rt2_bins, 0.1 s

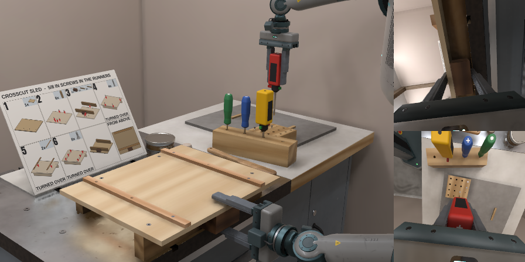R 366 -696 221, -1 0 -100, 86 -51 -1, 42. L 464 -29 43, 85 -53 0, 0 0 -100, 70. Base. Camera 310 1064 624, 18 -93 -32, -98 -19 1

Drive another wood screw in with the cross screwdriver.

0 128 128 127 128 128 128 192 128 128 128 128 128 128 116 128 128 128
